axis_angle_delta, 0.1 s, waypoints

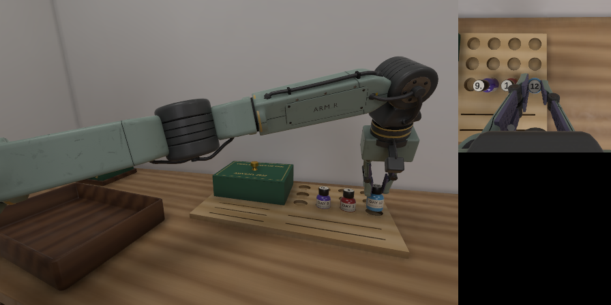R 755 -554 84, 43 -1 -90, -2 -100 0, 22. Base. Camera 184 -436 293, 90 38 -23, 38 -92 -6

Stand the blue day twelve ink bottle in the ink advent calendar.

position: -0.4 0.9 4.7; gripper: 1.3
base: 0.0 0.0 0.0
